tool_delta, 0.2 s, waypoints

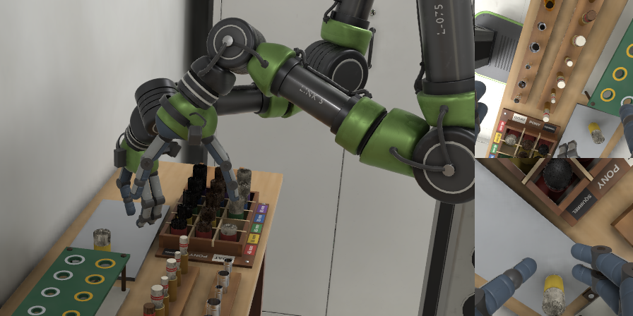R -153 590 1241, 1 100 1, 63 0 -77, 34, tips 0 -26 146, 12 25 147, -12 25 147. L -57 453 1043, 0 100 0, -99 0 -13, 126, tips 0 75 145, 12 -74 147, -12 -74 147. Base. Camera 675, 2 36 93, 100 -5 0

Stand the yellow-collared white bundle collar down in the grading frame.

R444494497500500498499t500500500i500500500m500500500 L500500500500500499500 B500500500
